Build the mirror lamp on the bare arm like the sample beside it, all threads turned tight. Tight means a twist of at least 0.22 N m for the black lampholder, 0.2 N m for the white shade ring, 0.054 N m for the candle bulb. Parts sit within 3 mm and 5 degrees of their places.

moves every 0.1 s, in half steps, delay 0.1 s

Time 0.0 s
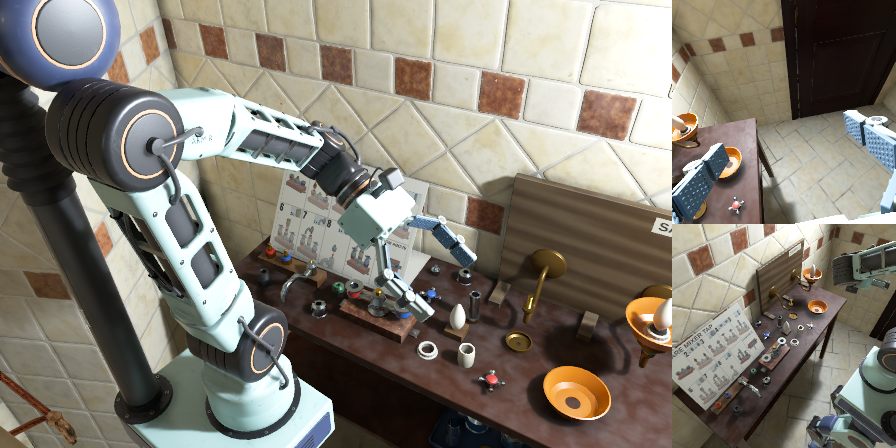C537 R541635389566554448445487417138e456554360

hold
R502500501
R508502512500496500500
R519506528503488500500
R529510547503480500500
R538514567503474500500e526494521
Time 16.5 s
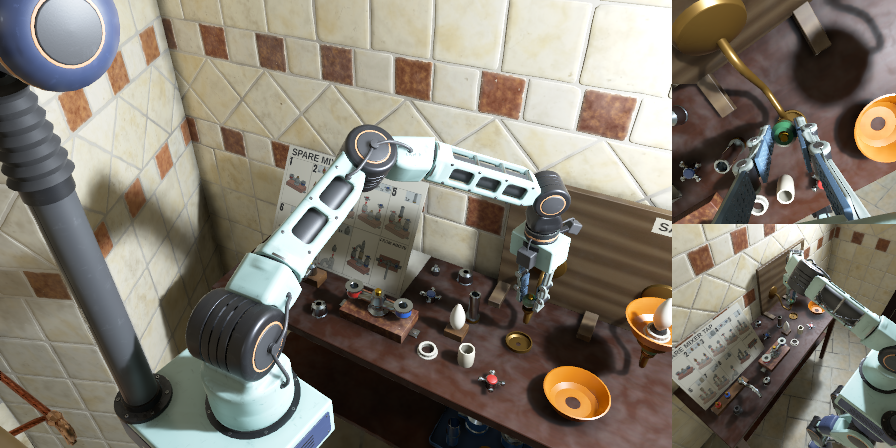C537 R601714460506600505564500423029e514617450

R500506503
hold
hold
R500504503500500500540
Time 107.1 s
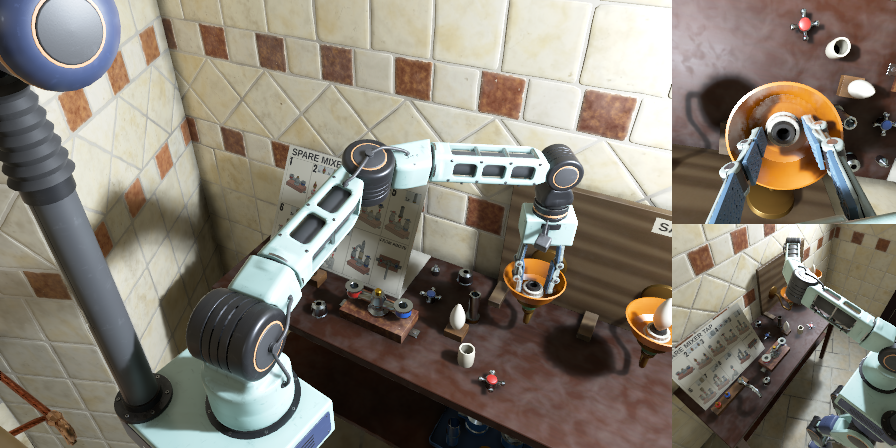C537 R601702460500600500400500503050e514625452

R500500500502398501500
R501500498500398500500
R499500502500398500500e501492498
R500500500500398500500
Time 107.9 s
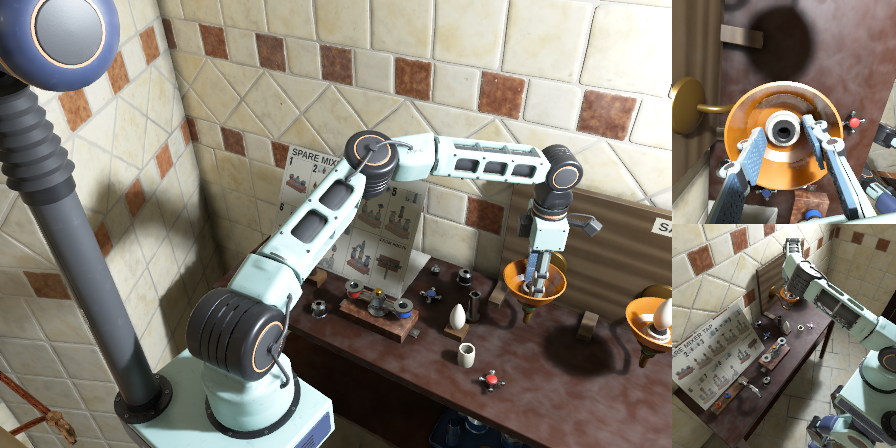C537 R601702460500600500496500400050e515619450

R500500500500462500500
hold
hold
hold
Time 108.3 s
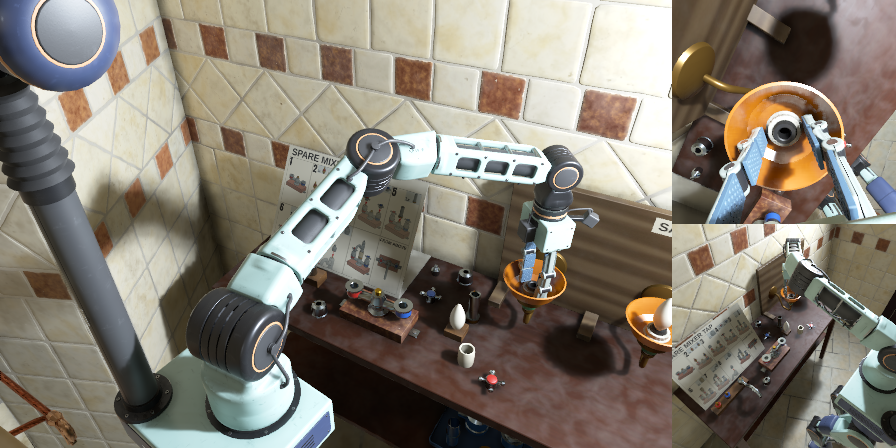C537 R601702460500600500522500402050e515618449

R500500500500500500482
hold
hold
hold
hold
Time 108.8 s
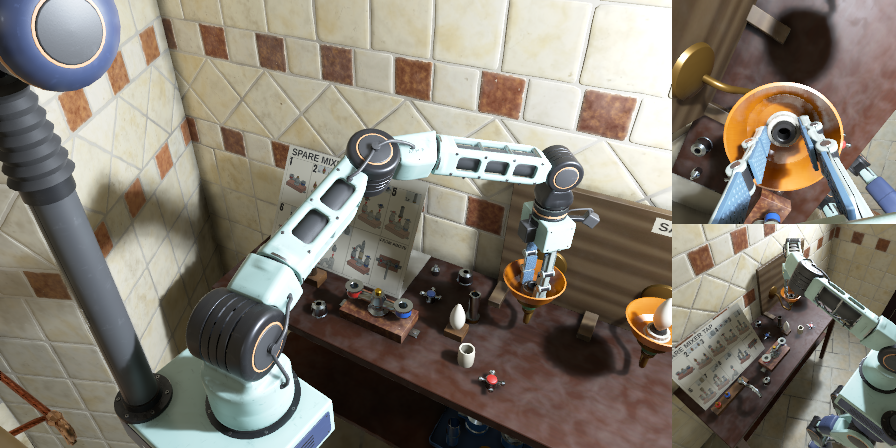C537 R601702460500600500522500403040e515618449

hold
R500500500501526498500
R500500500501570498500
R500500500500598500500e498518506
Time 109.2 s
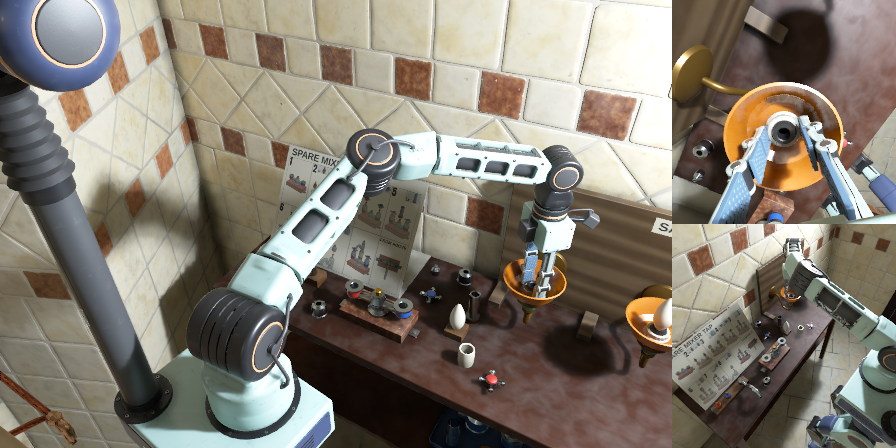C537 R601702460500600500514500401039e515618449

R499500502500606500500
R499500502500608497500
R499500502500608497500
R500500500500598500500
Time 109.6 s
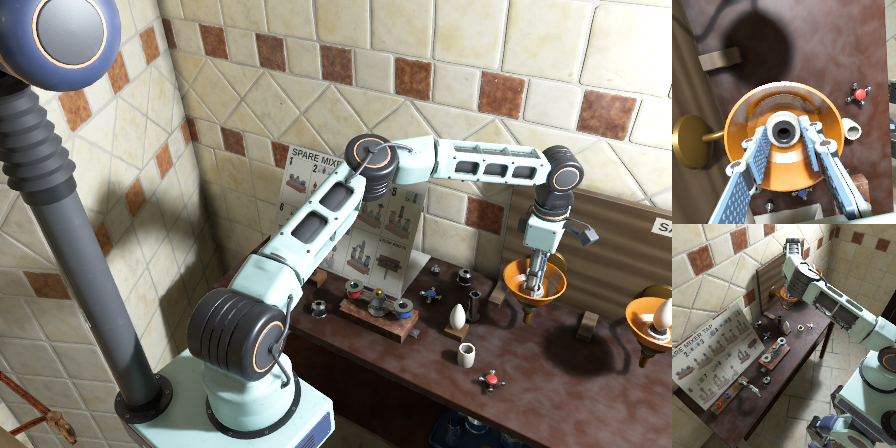C537 R601702460500600500441500420039e514622451

R500500500500582500500
R500500500500568497500
R499500502498560499500
R500500500500556500500
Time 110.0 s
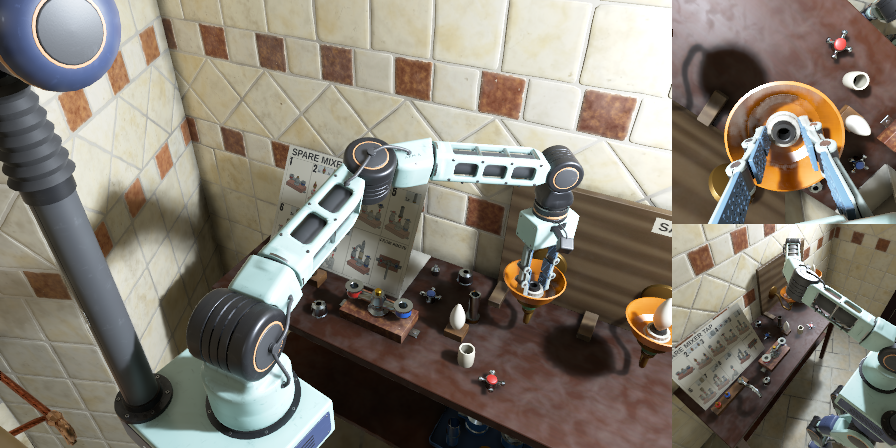C537 R601702460500600500404500471040e514624451

R498500499501556498500
R500500497500556500500
R498500499500556500500
R498500499500544500500
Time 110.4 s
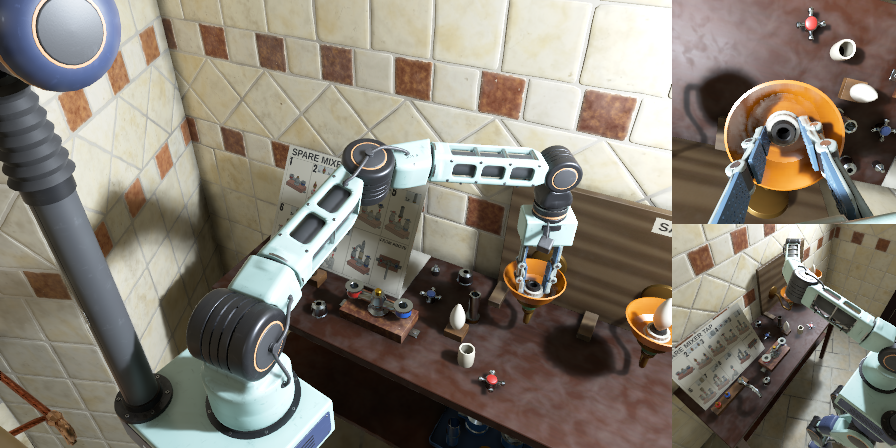C537 R602702460500600500401500517040e514625452

R498500499500524500500
hold
hold
R498500499499502502510
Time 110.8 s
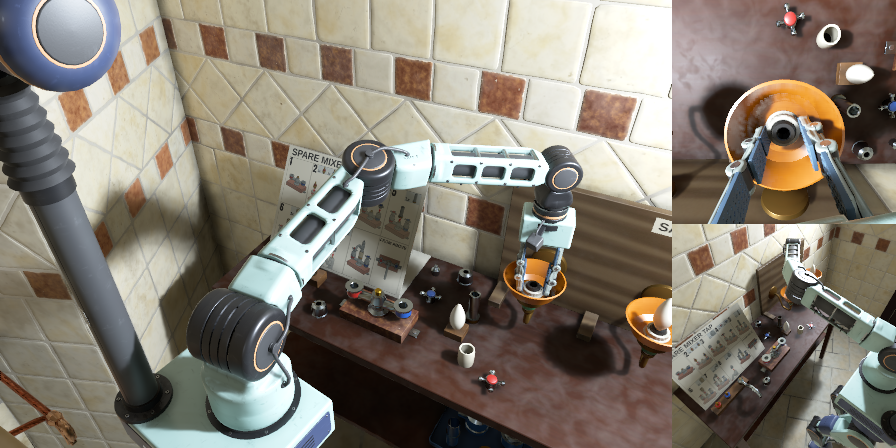C537 R602702460500600500405500531040e514625452

hold
hold
hold
R500498500
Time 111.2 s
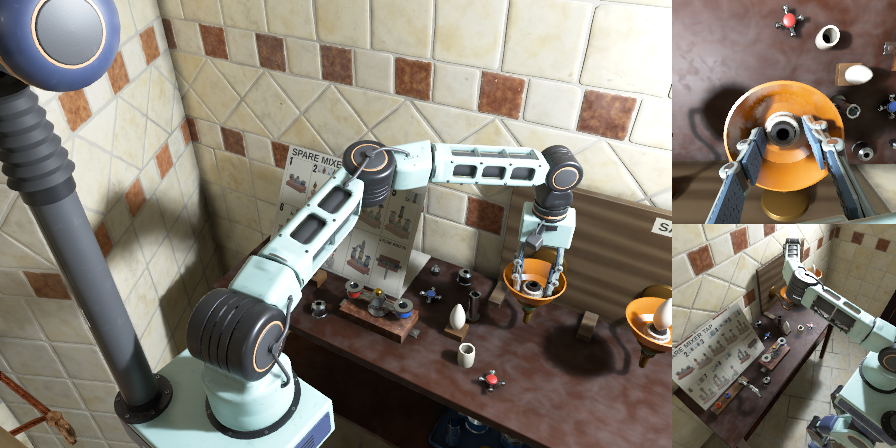C537 R601702460500600500405500532050e514625452

R500482500
R498464499
R493442492e487474500
R483426483501502498500e478464505
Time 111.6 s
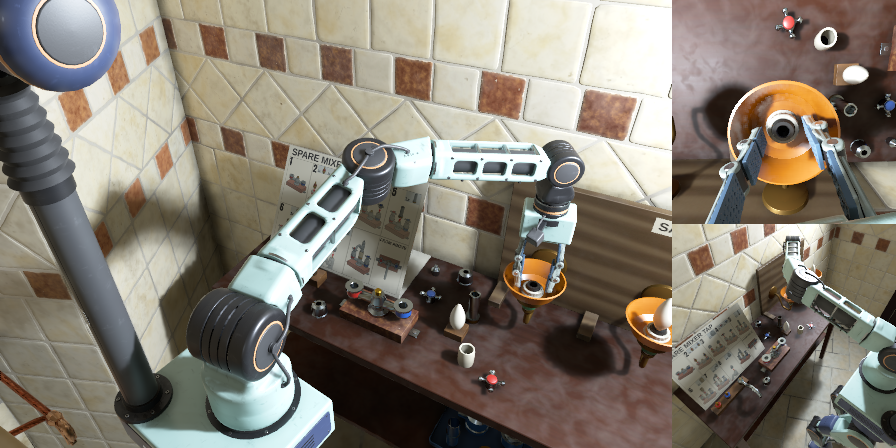C537 R601698460500600500405500532050e514623451

R458430476500506500500
R432448476500506500500
R415474493500508500500
R409496511499508502500
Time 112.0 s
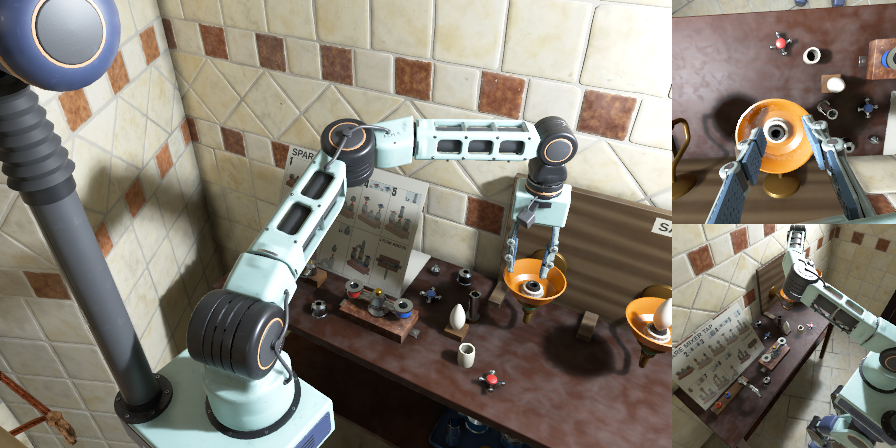C537 R592684455501600501406501535050e504614454

R411522524497508503500
R422544530499508502500
R434564531499508502500
R448576530499508502500e454540522
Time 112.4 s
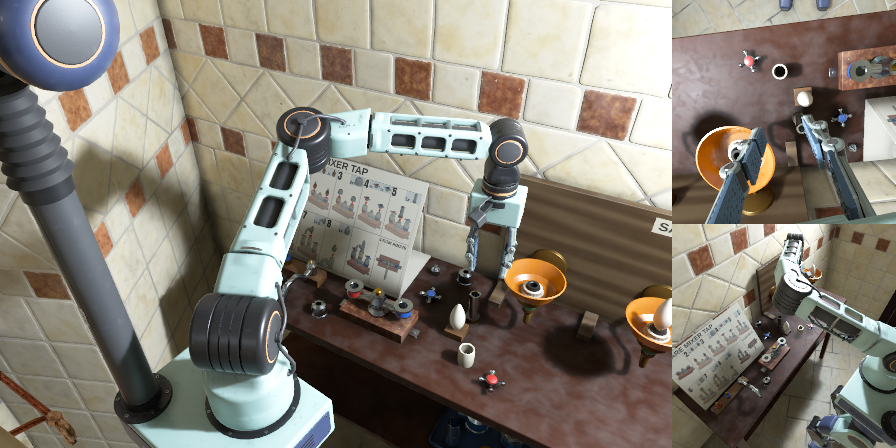C537 R572690460501600501409500541050e482614461

R464586522499508502500e469548519
R477586515500506500500e483546515
R488570508500504500500
R496548502500504500500
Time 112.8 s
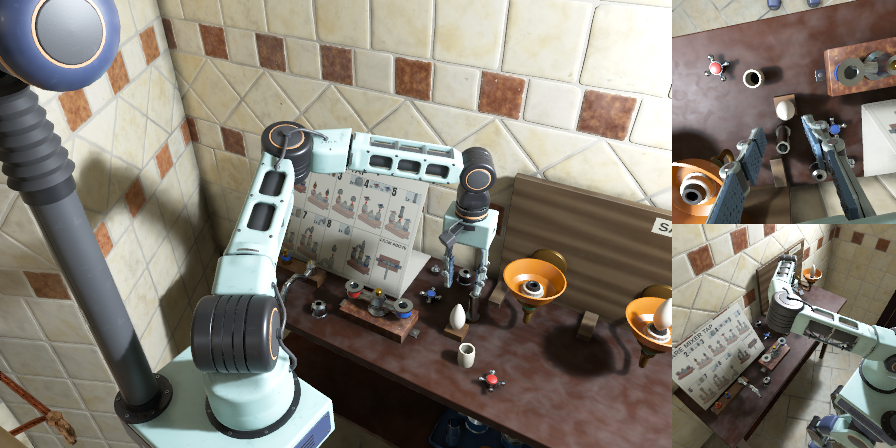C537 R565706465500600500411500546050e478622464

R500522500
hold
R500500500
hold
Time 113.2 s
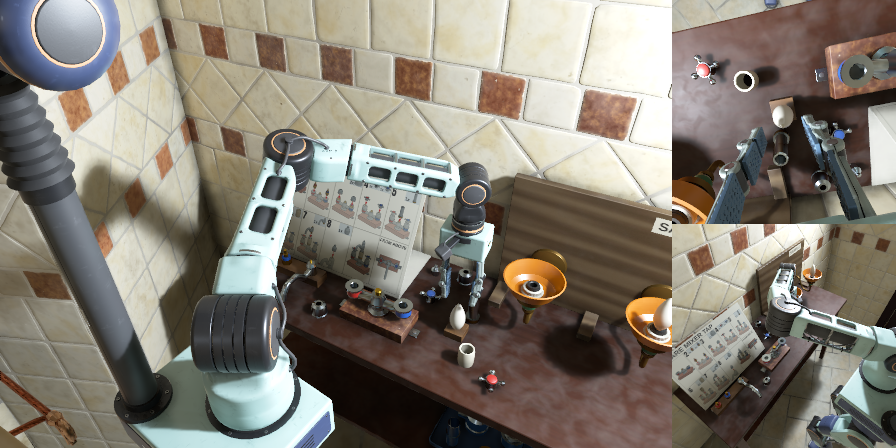C537 R564712465500600500412500547050e478625465

R500504500500500500508
R501518498
R501536498
R501550498
R500558500
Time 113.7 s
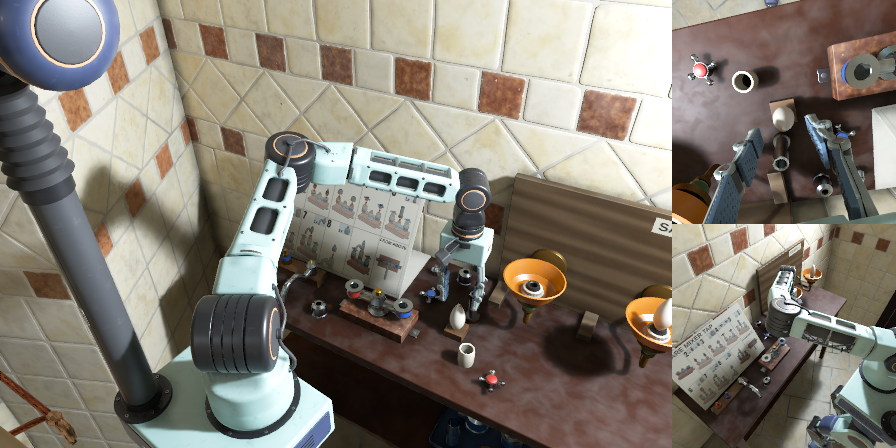C537 R564716465500600500412500548058e479627465

R500558500
R502550501
R500538500e503530503
R500526500e502520501
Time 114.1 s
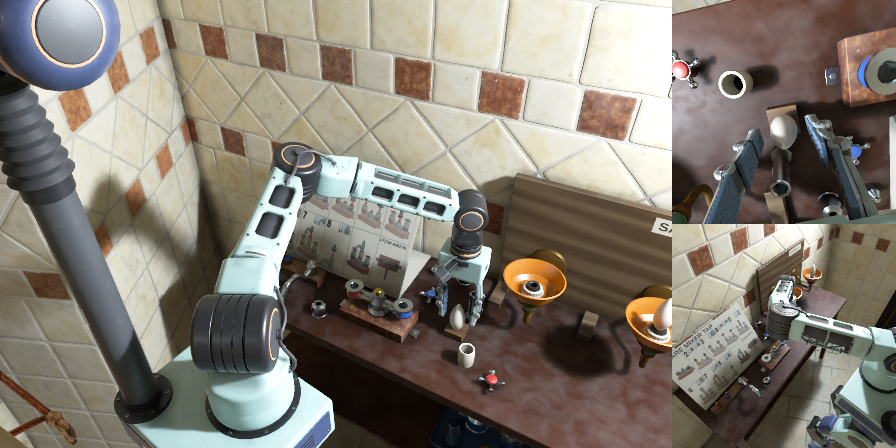C537 R565729465500600500412500548058e480633466

R500512500e500506500
hold
R500500500
hold
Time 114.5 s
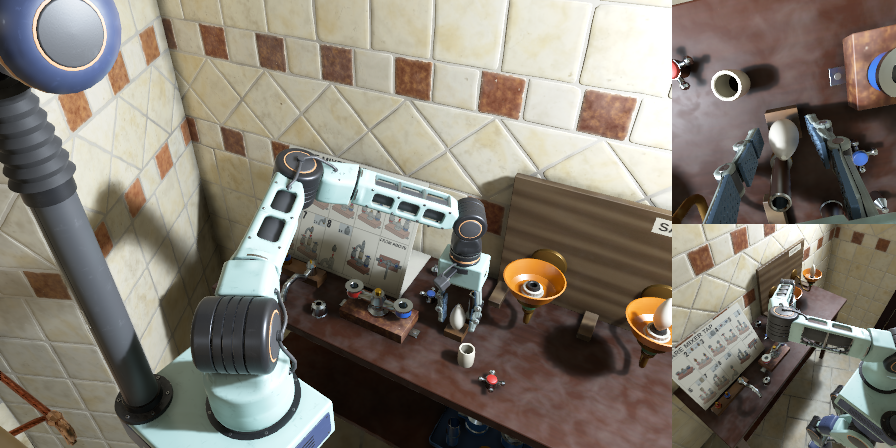C537 R565732465500600500412500548058e481635466

R500500500500500500470
hold
hold
hold
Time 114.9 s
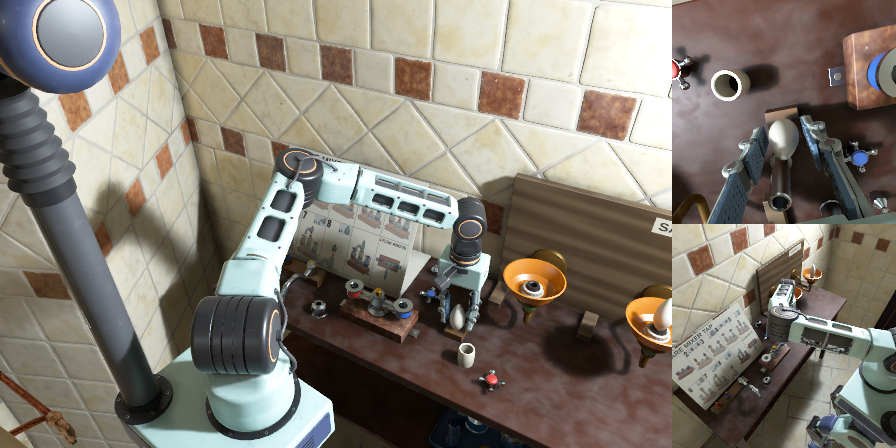C537 R565732465500600500412500548039e481635466

hold
hold
R500498500
R500480500
R500454497500498500500
